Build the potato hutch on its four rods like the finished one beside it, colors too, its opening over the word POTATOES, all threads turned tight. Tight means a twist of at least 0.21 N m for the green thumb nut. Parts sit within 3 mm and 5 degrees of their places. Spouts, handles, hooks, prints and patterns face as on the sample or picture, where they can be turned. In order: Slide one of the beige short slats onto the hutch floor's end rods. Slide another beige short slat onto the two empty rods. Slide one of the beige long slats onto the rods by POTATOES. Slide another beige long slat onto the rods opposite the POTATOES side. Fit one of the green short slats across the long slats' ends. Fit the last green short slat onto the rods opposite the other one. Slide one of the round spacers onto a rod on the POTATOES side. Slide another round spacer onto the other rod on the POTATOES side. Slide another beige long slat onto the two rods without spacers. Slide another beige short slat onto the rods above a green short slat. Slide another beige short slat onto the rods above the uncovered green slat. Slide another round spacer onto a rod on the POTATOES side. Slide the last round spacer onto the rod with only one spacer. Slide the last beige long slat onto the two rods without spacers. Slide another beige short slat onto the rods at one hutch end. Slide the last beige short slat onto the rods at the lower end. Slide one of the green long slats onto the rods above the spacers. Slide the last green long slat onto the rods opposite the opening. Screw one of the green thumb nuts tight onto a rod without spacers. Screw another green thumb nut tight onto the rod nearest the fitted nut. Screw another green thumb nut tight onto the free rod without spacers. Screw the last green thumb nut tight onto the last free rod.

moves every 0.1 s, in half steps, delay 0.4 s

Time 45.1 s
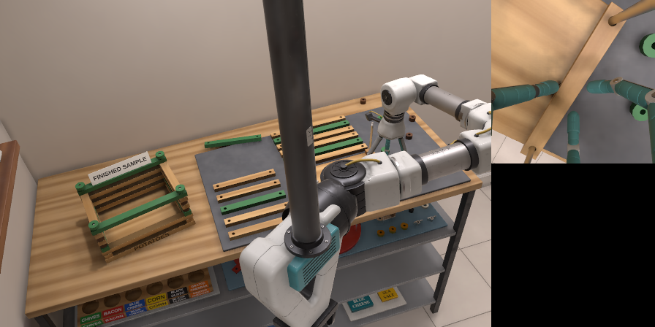C542 R588770537498600503596501527038t500474700i522513700m478513700e629683455

R456390552498534499500
R437428575497548501500
R422472593497560501500
R414504605497566501500
R414528603498568499500e434526621
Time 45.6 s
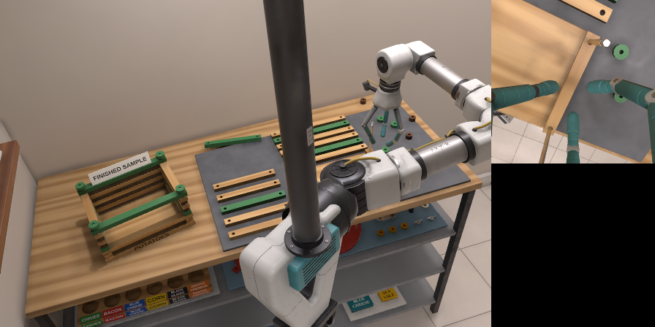C542 R584744543498600503599501514039t500474700i522513700m477513700e627679462

R418546600500566500500
R421558597500564500500
R424566594500562500500
R424568594500562500500
R425570592500562500500
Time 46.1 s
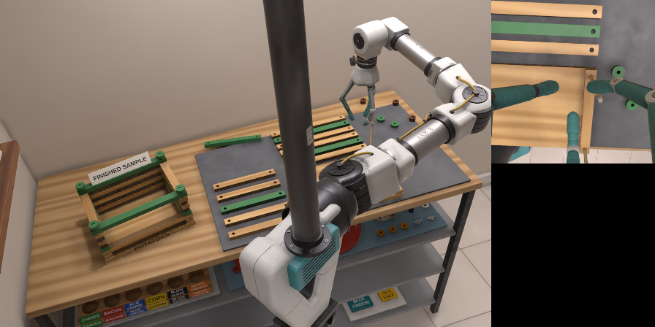C542 R569737562499600501596502473039t500474700i522513700m477513700e617679486

R425568592501562498500
R423568591501562498500
R423568591501560498500
R425568590503560499500
R433560582503554499500
